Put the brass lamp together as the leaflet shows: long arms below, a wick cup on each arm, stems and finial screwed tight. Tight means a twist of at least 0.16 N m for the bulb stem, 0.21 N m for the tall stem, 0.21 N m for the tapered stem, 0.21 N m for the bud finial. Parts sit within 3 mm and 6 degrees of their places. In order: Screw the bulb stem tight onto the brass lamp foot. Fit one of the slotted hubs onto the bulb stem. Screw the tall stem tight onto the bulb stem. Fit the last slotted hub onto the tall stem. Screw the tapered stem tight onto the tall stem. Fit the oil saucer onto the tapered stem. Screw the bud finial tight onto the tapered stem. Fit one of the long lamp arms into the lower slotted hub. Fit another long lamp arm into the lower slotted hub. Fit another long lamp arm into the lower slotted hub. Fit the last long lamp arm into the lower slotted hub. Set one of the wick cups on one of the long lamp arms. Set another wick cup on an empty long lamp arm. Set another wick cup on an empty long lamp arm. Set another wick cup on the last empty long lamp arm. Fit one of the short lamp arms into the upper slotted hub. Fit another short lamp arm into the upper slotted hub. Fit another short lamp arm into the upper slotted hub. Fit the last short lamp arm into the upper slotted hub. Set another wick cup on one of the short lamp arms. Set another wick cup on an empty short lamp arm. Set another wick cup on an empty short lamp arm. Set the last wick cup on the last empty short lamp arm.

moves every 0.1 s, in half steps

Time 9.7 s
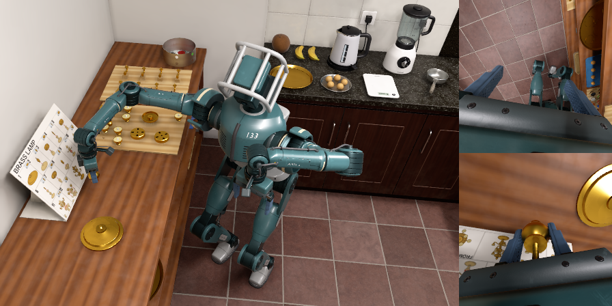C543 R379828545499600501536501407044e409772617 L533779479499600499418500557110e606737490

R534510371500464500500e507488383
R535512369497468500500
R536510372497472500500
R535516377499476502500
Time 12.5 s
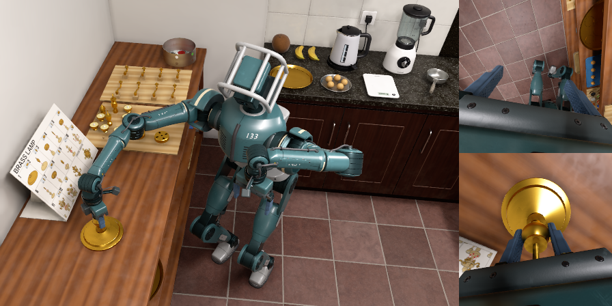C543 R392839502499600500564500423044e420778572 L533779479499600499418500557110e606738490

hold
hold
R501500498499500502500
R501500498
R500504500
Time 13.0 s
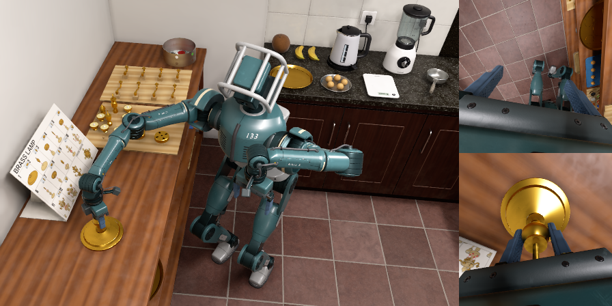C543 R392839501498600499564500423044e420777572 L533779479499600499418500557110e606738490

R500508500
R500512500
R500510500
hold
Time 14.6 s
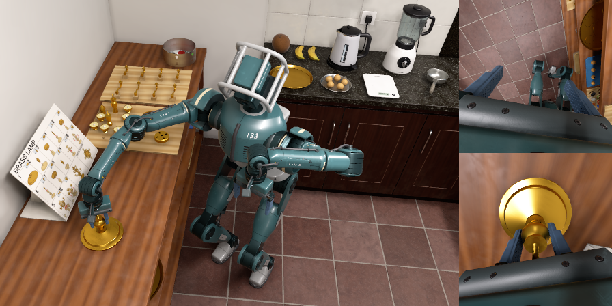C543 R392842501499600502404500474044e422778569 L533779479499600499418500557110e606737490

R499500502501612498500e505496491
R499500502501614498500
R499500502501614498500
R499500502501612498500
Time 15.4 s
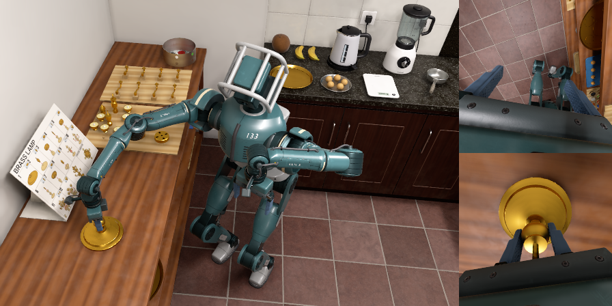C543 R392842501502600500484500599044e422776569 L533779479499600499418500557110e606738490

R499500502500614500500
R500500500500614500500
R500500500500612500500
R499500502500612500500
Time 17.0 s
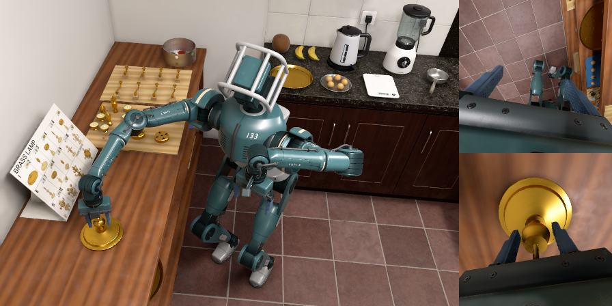C543 R392842501500600497595501531057e421772570 L533779479499600499418500557110e606738490

R500502500502386501500
R500500500502386501500
R500500500500386500500
R500500500500384500500
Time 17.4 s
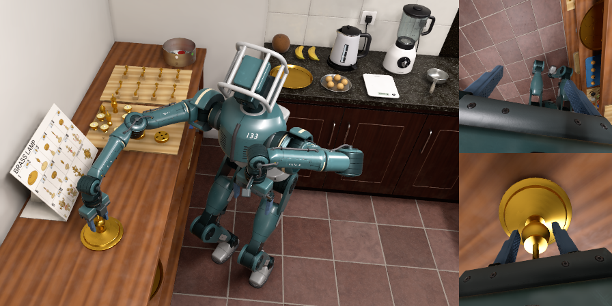C543 R392842501502600499541500591057e421775570 L533779479499600499418500557110e606737490

R500500500500384500500
R501500498500386500500
R500500500499386502500
R500500500499386502500e500496500
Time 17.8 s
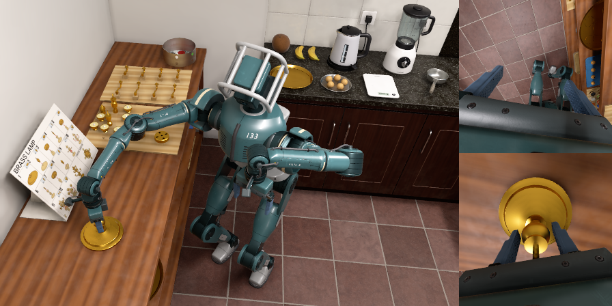C543 R392842501501600501457500590057e422777569 L533779479499600499418500557110e606738490

R499500502500386500500
R500500500498384499500
R500502500498386499500
R500500500499386502500
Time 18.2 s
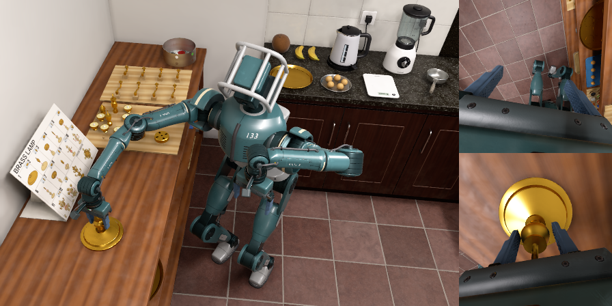C543 R392842502501600501404501528057e421777569 L533779479499600499418500557110e606737490

R500498500499384502500
R500500500498386499500
R500500500498386499500
R500502500500386500500
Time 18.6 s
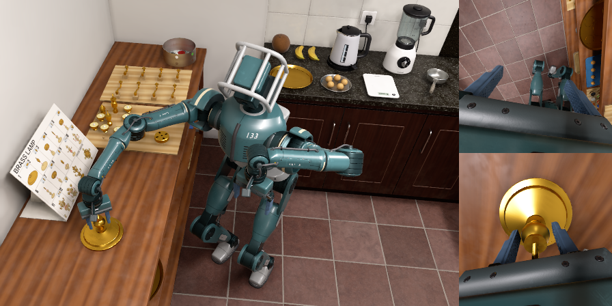C543 R392842502500600500416500446057e421778570 L533779479499600499418500557110e606737490

R500500500500386500500
R498500499498386499500
R498500499498386499500
R500500500500386500500
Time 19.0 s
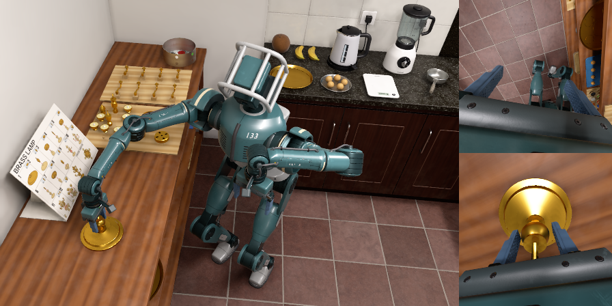C543 R392842501500600500485500401057e420779571 L533779479499600499418500557110e606737490

R500500500500392500500e502494497
R500500500500432500500
R500498500500476500500
hold
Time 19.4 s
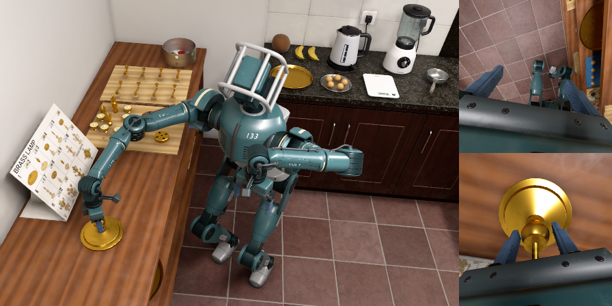C543 R392842501500600500536500407057e421778570 L533779479499600499418500557110e606738490

R500500500
hold
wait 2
R503502500
hold
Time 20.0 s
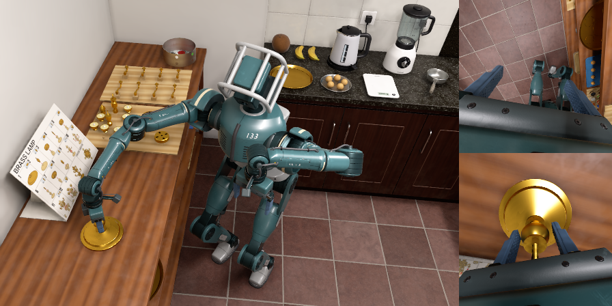C543 R392843501500600500536500407057e421778570 L533779479499600499418500557110e606738490

hold
hold
R498500499500500500484
hold
hold
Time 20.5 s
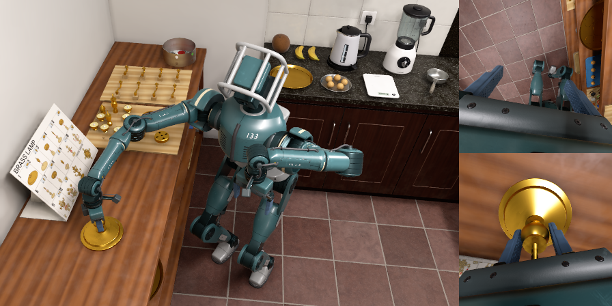C543 R392843501500600500536500407045e421779570 L533779479499600499418500557110e606738490

hold
hold
hold
R501500498500526500496
R501500498500570500500
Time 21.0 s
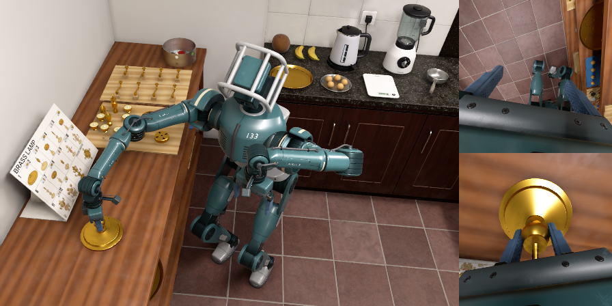C543 R392843501500600500522500403045e421779570 L533779479499600499418500557110e606738490

R501500498500602500500
R501500498500612500500
R501500498500614500500
R501500498500616500500
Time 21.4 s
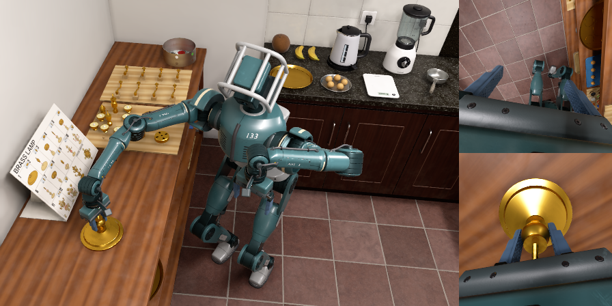C543 R392843501500600500444500417045e421778570 L533779479499600499418500557110e606738490

R501500498500616500500
R501500498500614500500
R501500498500614500500
R501500498500616500500
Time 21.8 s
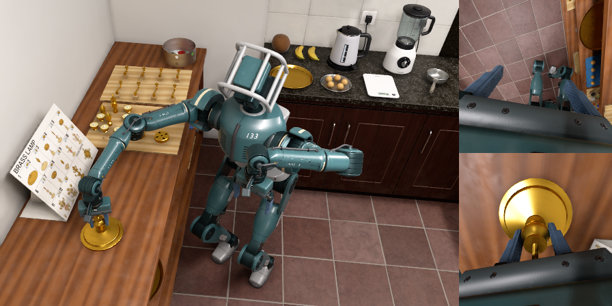C543 R392843502500600500401500487045e421777570 L533779479499600499418500557110e606738490

R501500498500614500500
R501500498500616500500
R501500498500616500500
R501500498500614500500e504488495
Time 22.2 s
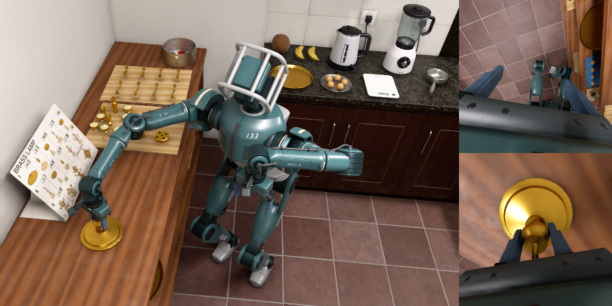C543 R392843501500600500425500567045e421777570 L533779479499600499418500557110e606738490

R501500498500614500500
R500500500501612498500
R500500500501614498500
R500500500502614501500
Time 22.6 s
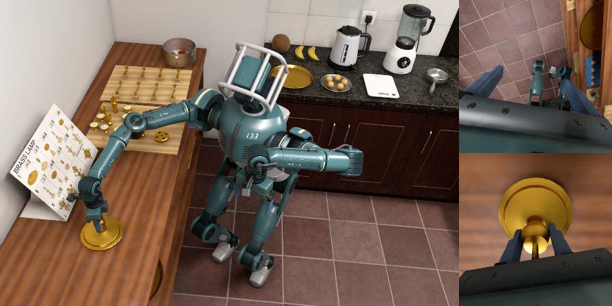C543 R392843501500600500500500600045e421775570 L533779479499600499418500557110e606738490

R500500500502614501500
R500500500502614501500
R500500500501614498500
R500500500501614498500
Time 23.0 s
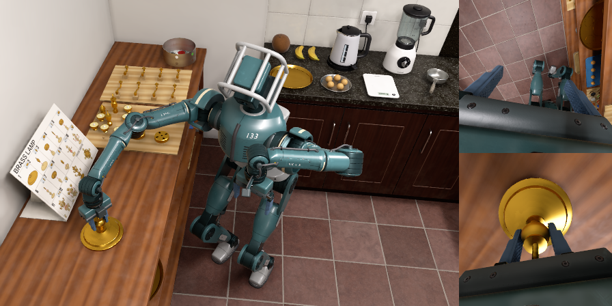C543 R392843501500600500575500566045e422774569 L533779479499600499418500557110e606738490

R500500500500616500500
R500500500500614500500
R500500500500588500500e505490494
R500500500500544500500
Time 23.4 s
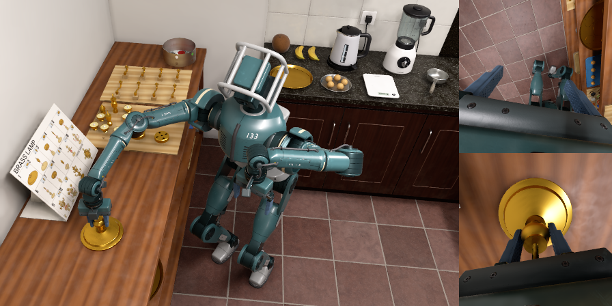C543 R392843501500600500600500502045e423773568 L533779479499600499418500557110e606738490

R502500501500512500512
hold
hold
hold
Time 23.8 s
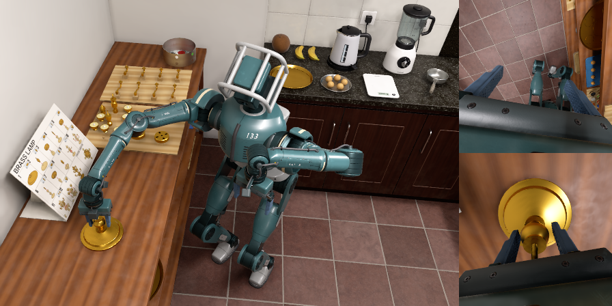C543 R392843501500600500600500500057e423772568 L533779479499600499418500557110e606738490

R498502499501474498500
R500502500500430500500
R500500500500398500500
R500498500500388500500
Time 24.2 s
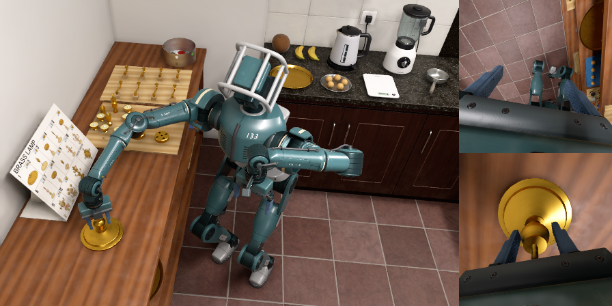C543 R392843501500600500585500552057e422773569 L533779479499600499418500557110e606738490

R500500500500388500500
R500500500500388500500
R500500500500388500500
R500500500498386499500
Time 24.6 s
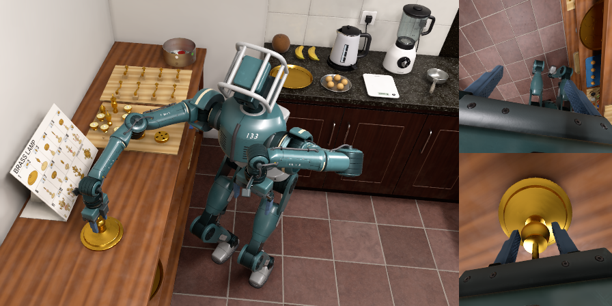C543 R392843501500600500519500598057e422775569 L533779479499600499418500557110e606738490

R500500500498386499500
R497500500500386500500
R500500500500388500500
R501502498500388500500e502500501
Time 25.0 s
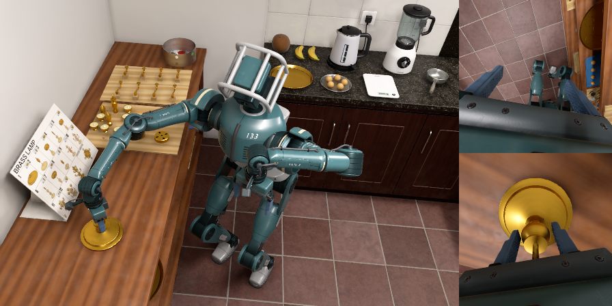C543 R392843501500600500439500579057e421777570 L533779479499600499418500557110e606738490

R500500500500386500500
R500498500500386500500
R500500500498388499500
R500500500498388499500
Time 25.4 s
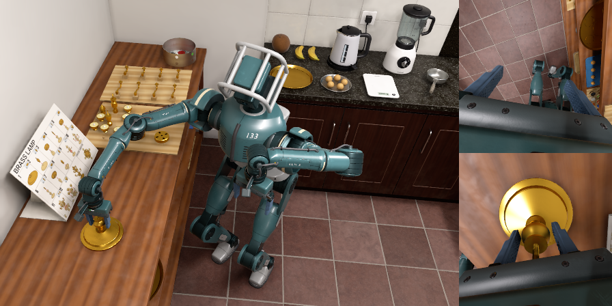C543 R392843501500600500400500507057e421777570 L533779479499600499418500557110e606738490

R500500500500388500500
R500500500500386500500
R500502500500386500500
R500500500500388500500
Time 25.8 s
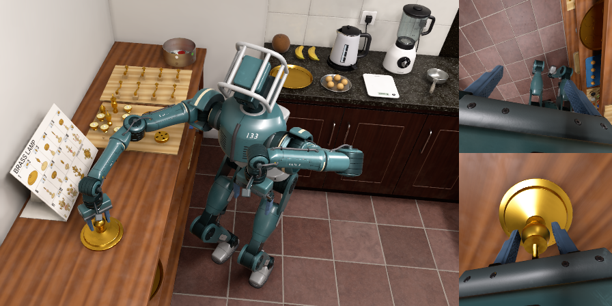C543 R392843501500600500428500430057e421778570 L533779479499600499418500557110e606738490

R500500500500388500500
R498500499498388499500
R500500500498388499500e498500499
R500500500500386500500
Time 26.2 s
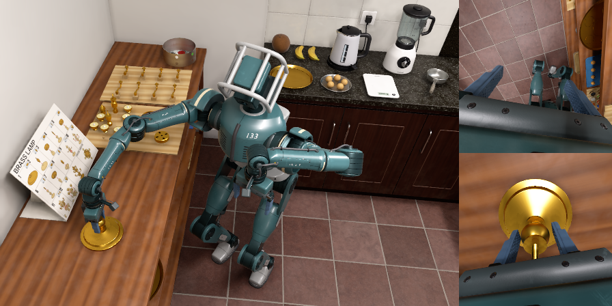C543 R392843501500600500504500400057e421779570 L533779479499600499418500557110e606738490

R500500500500412500484
R500500500500458500500
hold
R501500498500498500500
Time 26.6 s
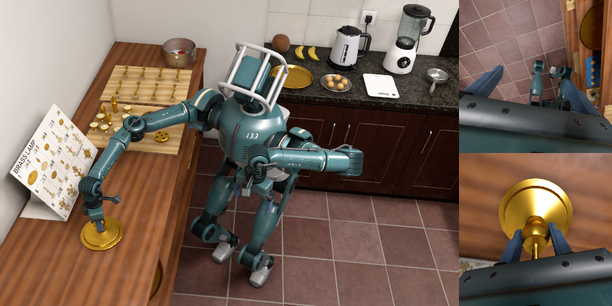C543 R392843501500600500533500406045e420779570 L533779479499600499418500557110e606738490

hold
R501500498500500500495
R501500498500526500500
R501500498500570500500
R500500500500602500500
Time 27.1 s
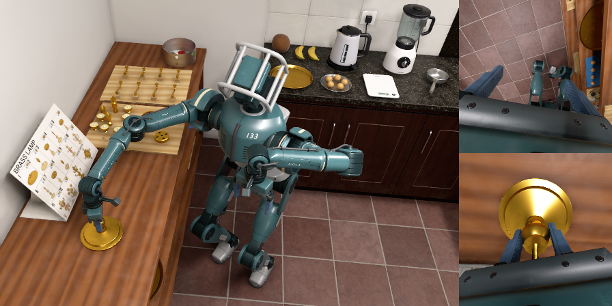C543 R392843501500600500510500401045e421779570 L533779479499600499418500557110e606738490

R500500500500614500500
R501500498500616500500
R501500498500614500500e502490497
R501500498500614500500
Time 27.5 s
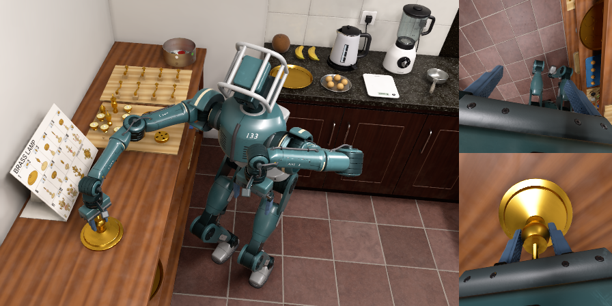C543 R392843501500600500432500426045e421778570 L533779479499600499418500557110e606738490

R500500500500614500500
R500500500500614500500
R500500500500612500500
R501500498500614500500
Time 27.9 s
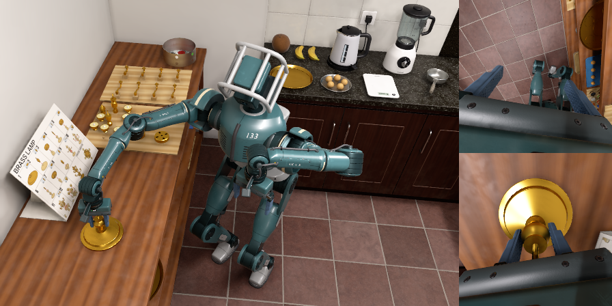C543 R392843501500600500400500502045e421777570 L533779479499600499418500557110e606738490

R501500498501614498500
R501500498501614498500
R500500500500614500500
R500500500500614500500e503488500
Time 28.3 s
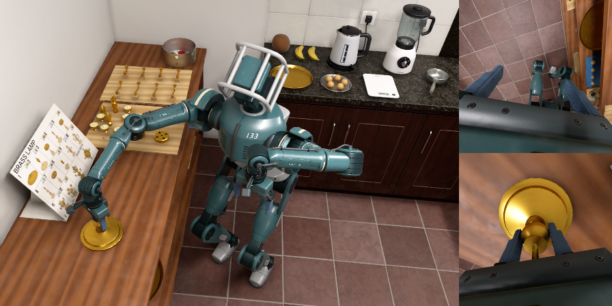C543 R392843501500600500435500576045e421777570 L533779479499600499418500557110e606738490

R500500500500614500500
R500500500500614500500
R500500500500614500500
R500500500500614500500
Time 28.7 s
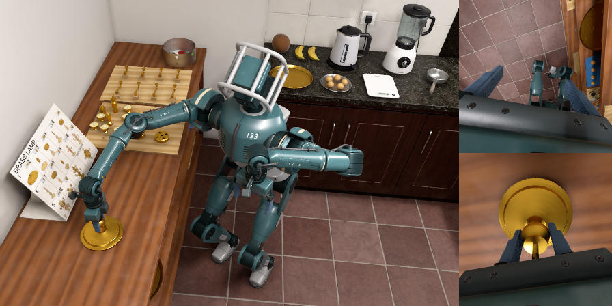C543 R392843501500600500514500599045e422775569 L533779479499600499418500557110e606737490

R500500500500614500500
R500500500501614498500
R500500500501612498500
R500500500503614500500
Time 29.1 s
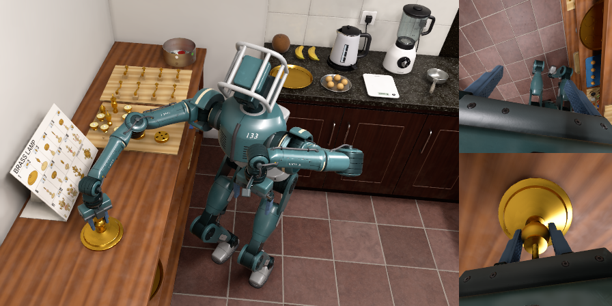C543 R392843501500600499583500556045e422774569 L533779479499600499418500557110e606737490

R500500500503614500500
R500500500500588500500
R500500500498544499500
hold
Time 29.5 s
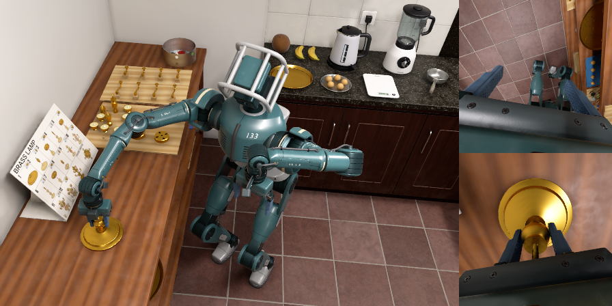C543 R392843501500600500600500497045e422773569 L533779479499600499418500557110e606737490

hold
R500500500500500500512
hold
hold
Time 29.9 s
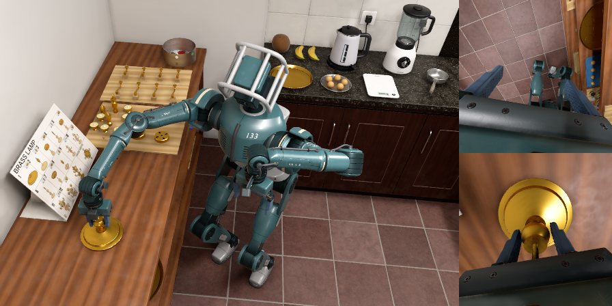C543 R392843501499600500600501497056e422773569 L533779479499600499418500557110e606737490

hold
R500500500501492498500
R500500500501452498500e504500498
R503502500500410500500
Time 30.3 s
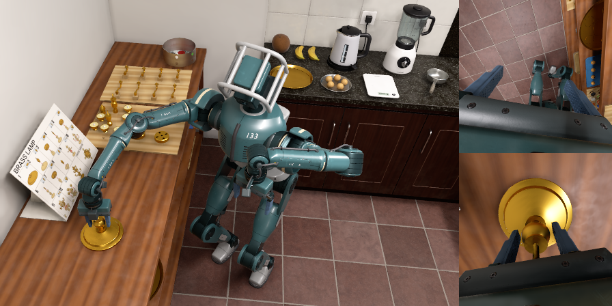C543 R392843501500600500599500511057e423773568 L533779479499600499418500557110e606738490

R501500498500390500500
R500500500500386500500
R500500500500386500500
R499500502498386499500
